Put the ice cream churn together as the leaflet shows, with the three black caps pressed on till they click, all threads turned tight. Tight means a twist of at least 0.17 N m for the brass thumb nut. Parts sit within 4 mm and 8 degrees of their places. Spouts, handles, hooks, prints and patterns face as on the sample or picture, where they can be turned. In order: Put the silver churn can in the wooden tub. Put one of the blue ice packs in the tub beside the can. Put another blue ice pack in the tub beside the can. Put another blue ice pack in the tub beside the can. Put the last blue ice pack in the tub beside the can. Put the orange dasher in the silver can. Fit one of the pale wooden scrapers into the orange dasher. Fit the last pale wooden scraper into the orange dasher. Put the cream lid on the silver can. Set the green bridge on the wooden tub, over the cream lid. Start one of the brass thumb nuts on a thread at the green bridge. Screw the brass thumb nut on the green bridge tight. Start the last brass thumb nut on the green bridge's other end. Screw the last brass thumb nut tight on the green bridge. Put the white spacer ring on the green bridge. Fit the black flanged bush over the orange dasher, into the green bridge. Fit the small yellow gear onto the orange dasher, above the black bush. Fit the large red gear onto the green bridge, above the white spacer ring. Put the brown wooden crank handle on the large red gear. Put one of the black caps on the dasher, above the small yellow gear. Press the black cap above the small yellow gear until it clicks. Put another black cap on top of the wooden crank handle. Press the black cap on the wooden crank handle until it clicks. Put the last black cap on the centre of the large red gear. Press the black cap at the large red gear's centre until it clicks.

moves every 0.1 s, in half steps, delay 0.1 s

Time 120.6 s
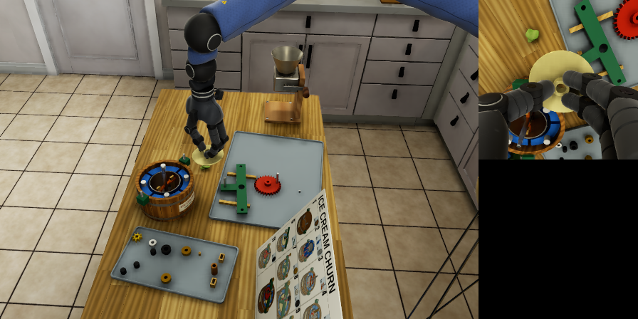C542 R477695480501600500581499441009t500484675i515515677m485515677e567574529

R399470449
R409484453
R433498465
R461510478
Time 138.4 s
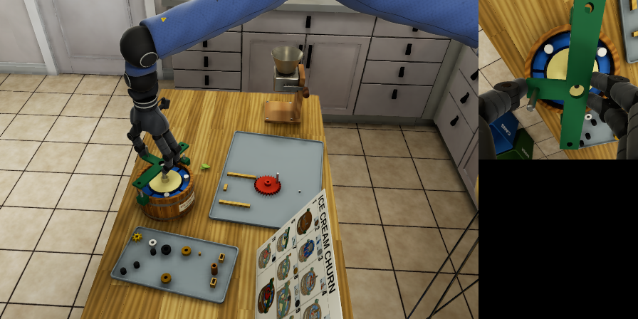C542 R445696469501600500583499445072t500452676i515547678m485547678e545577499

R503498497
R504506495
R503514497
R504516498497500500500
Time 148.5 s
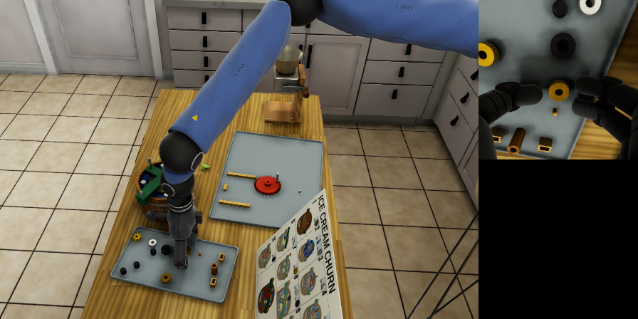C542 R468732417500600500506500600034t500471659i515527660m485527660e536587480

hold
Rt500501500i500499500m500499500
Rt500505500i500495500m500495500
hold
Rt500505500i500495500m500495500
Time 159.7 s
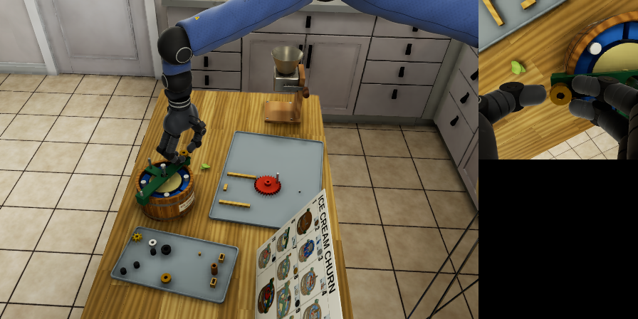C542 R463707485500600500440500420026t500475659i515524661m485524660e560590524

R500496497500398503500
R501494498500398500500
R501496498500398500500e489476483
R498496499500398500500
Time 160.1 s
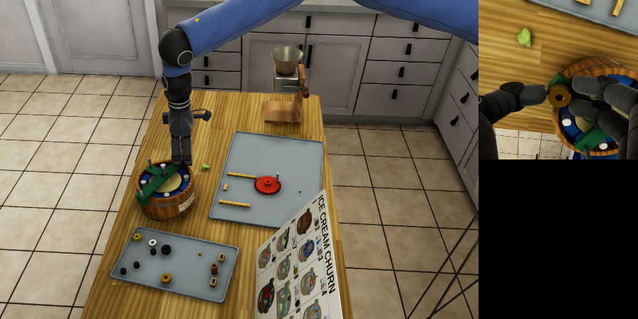C542 R463707485500600500511500401026t500475659i515524661m485524660e559584522

R500496497502396501500e488472480
R500496494500394503500
R501496496499394502500e488470477
R503496497500394500500
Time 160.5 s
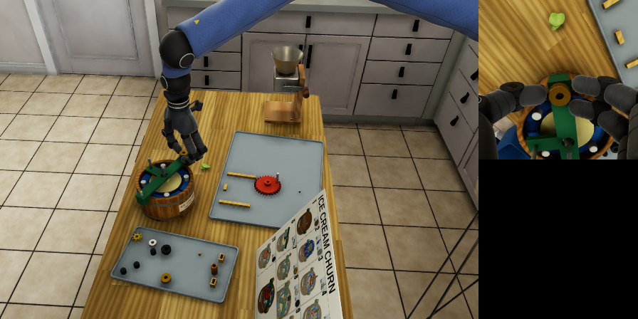C542 R462707485500600500577500436026t500475659i515524661m485524660e558577518

R501494496502394501500
R501496496502392501500
R501496496500390500500e486466467
R502496494500388500500
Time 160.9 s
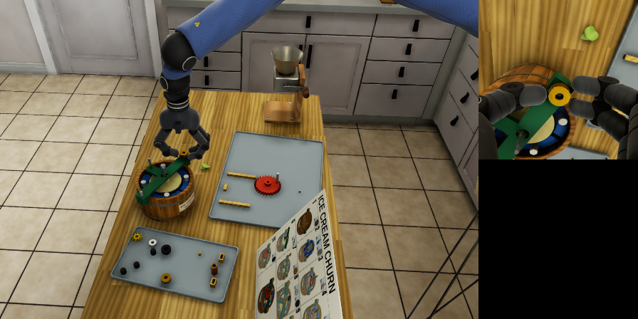C542 R462707485500600500600500509026t500475659i515524661m485524660e556569514

R504494495499388502500
R504496495499390502500
R504496498502390501500
R505496497502394501500
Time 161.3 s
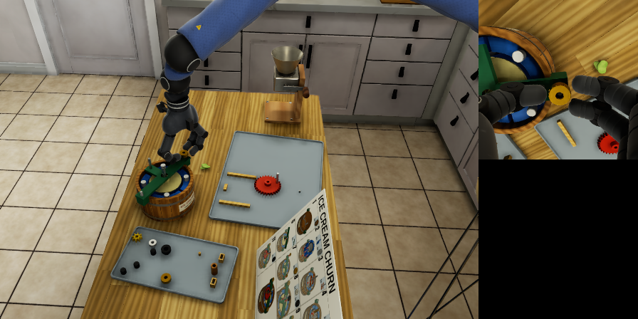C542 R462707484500600500561500579026t500475659i515524661m485524660e554560508

R504494495500398500500e491486477
R505496497500406500500e495508496
R504498498500416500500e500524513
R503498500500430500500e502532520
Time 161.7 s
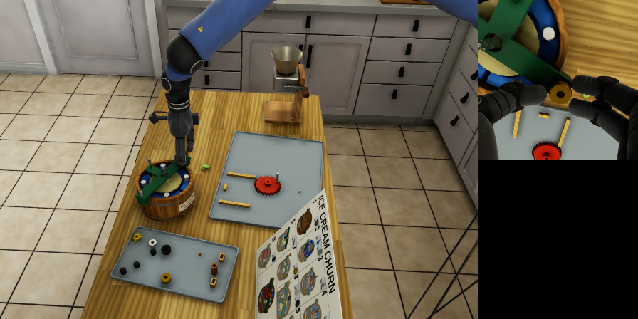C542 R463707484500600501493499600026t500475659i515524661m485524660e553555503

R501498498499450502500e500532518
R503498497500470500500e500528513
hold
hold
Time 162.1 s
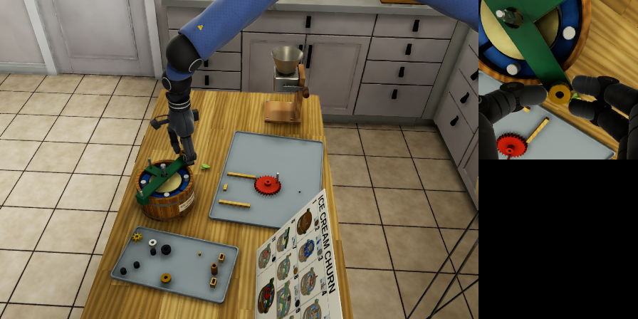C542 R463707484500600500462500592026t500475659i515524661m485524660e554559508

R503496497500500500500
hold
hold
hold
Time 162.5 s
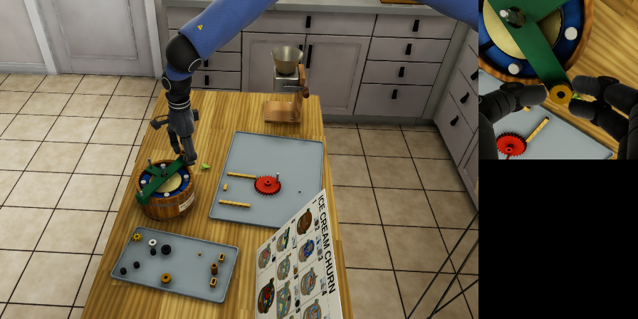C542 R463707484500600500461500592026t500475659i515524661m485524660e554559508

R501498496500502500500t500503500i500496500m500497500
R501498496500506500500t500505500i500494500m500495500e496522505
R501496496500518500500e498526509
R501498498500532500500t500504500i500494500m500495500
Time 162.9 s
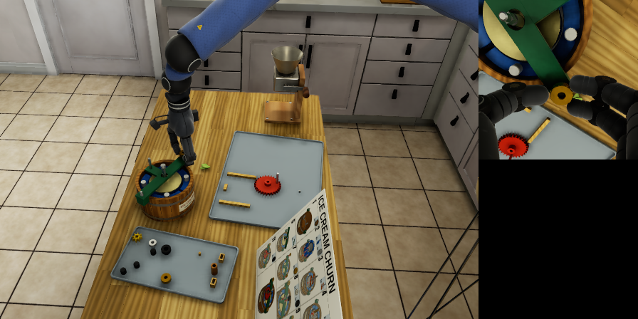C542 R463707484500600500465500594020t500478659i515521661m485521660e554560508

R501498498500552500500t500503500i500500499m500495500
R501498498500572500500t500499499i500499499m500499500
R500498497501588498500t500501498i500497498m500498499
R500498497501600498500t500504496i500494497m500497497
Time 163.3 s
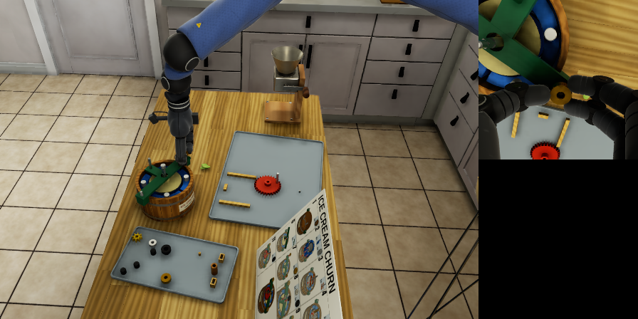C542 R462707484500600500507500600017t500479659i515519660m485518661e555565512

R500498497500606500500t500505497
R500498497500608500500t500506498i500494498m500495498
R501496498500606500500e498540509
R501496498501606498500
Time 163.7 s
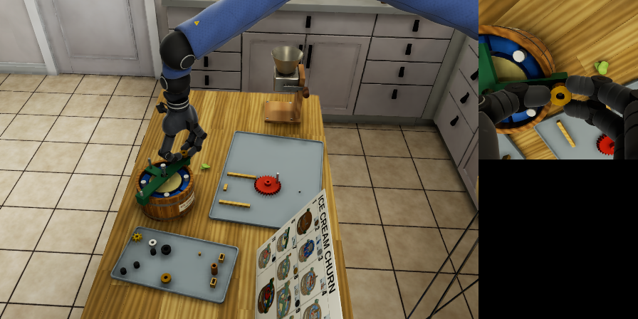C542 R462707484500600500574500567014t500480658i515517659m485517659e557574517

R501498498501606498500
R501498498500608500500t500506497
R501498498500606500500
R503498500501604498500
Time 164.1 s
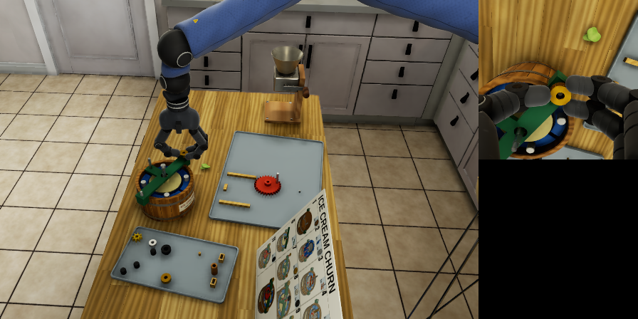C542 R462707485500600500600500495014t500480658i515517660m485517660e558581520

R504498498501602498500e497534500
R504498498500602500500
R504498498500602500500
R504498498500602500500
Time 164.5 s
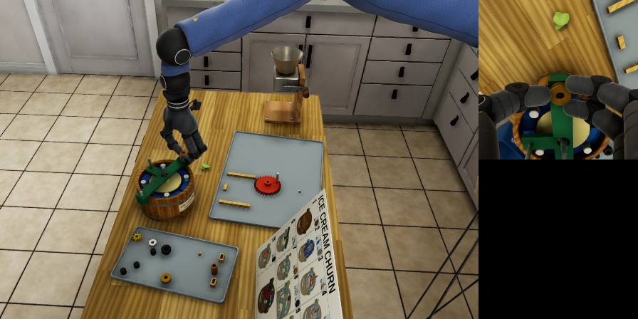C542 R462707485500600500569500428014t500481658i515517660m485517660e559588522

R505498497501602498500e497530500
R505498497501602498500
R504498495500602500500
R505498494500602500500
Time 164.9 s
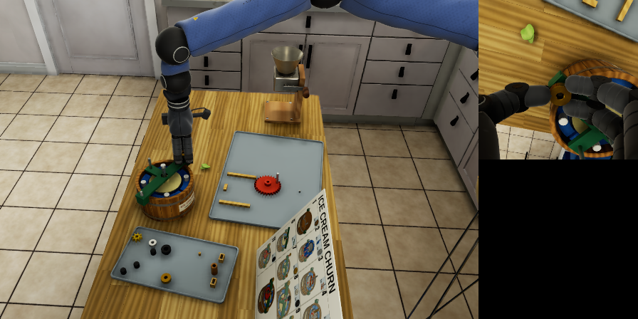C542 R462707486500600500502500400014t500481658i515517660m485517660e560594524

R505498494500602500500e498528499
R505500494500602500500e497522497
R505498494500600500500
R505498494500600500500
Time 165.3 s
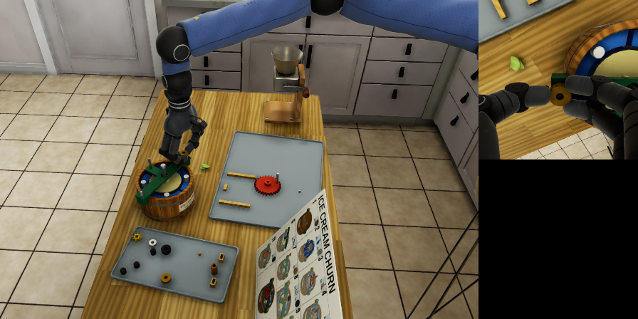C542 R463707485500600500434500425014t500481658i515517660m485517660e561599525

R504500493501598498500
R504498493501598498500
R504498493500596500500e497518495
R502498494500592500500t500505498m500495497e492484494
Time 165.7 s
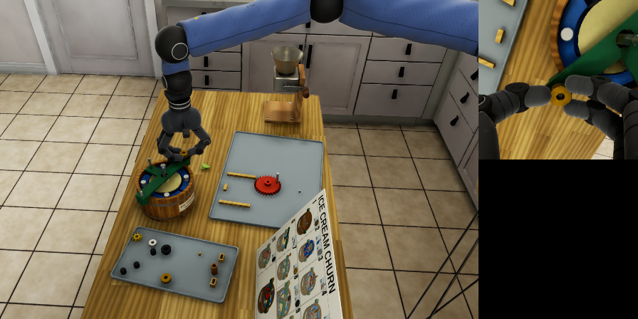C542 R463707485500600500401500488013t500481658i515517660m485517660e562604525

R502498494500582500500e485454490
R502498494500562500500e488452490
R502496494500542500500e489466491
R502498494500522500500
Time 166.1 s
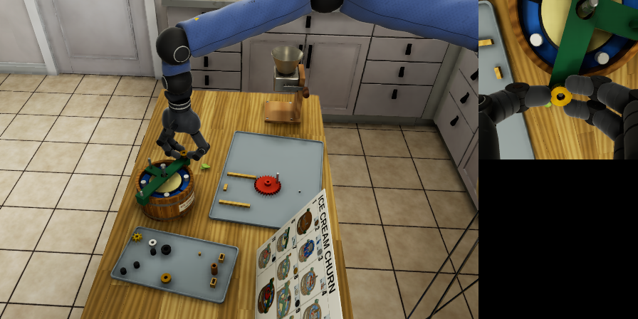C542 R463707485500600500408500540013t500481658i515517660m485517659e561597524

hold
hold
R503496497500500500500
hold
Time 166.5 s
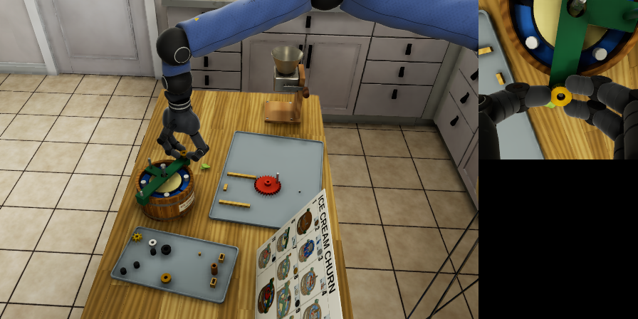C542 R463707485500600500411500546013t500481658i515517660m485517659e560595524

hold
hold
Rt500504498i500496499
R501498496502494501500t500502499i500498499m500498499e492492494
R501498496502484501500t500499500i500501500m500501500e492488494
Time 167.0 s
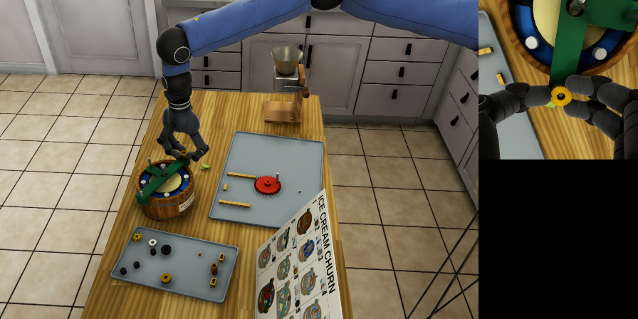C542 R463707485500600500411500546014t500481658i515517660m485517659e560595524

R503496497500470500500t500498500i500502500m500502500
R503498497500450500500t500497500i500503500m500503500
R501498498500432500500t500496500i500503500m500504500
R501498498500416500500i500503500m500504500e494478492
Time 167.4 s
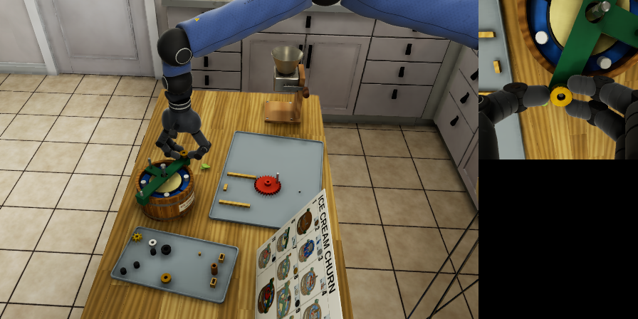C542 R463707485500600500402500520019t500478658i515520660m485520659e560592524

R501494498499404502500
R503494500502398501500t500499500i500502500
R503494500502398501500e492478488
R500498500500400500500t500499501m500500501
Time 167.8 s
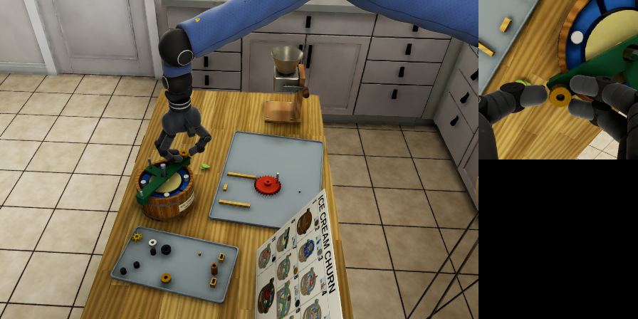C542 R463707485500600500412500452024t500476658i515523660m485523659e560587523

R500496500500400500500e490474484
R500496500500398500500
R501496498500396500500e490470481
R500496497499394502500
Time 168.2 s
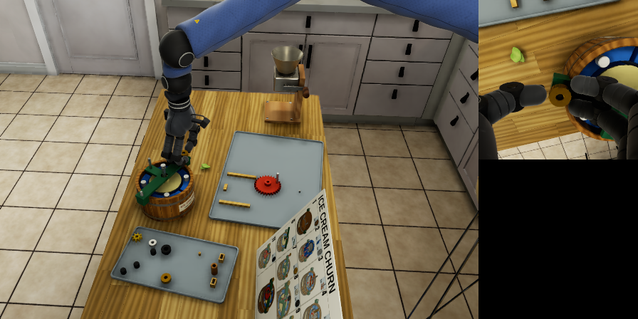C542 R463707485500600500468500405025t500475659i515523660m485523660e558580520

R498496499500394503500e487468476
R498496499502394501500
R501496496502394501500
R501496496500392500500
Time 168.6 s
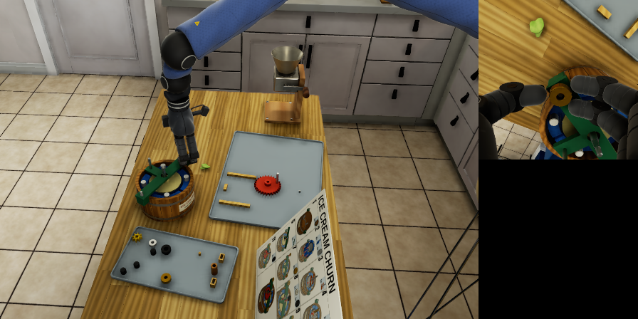C542 R462707485500600500543500410025t500475659i515523660m485523660e557572516

R500496497500392500500e486468467
R500494497499390502500
R502494494499388502500
R502494494502390501500e485466462
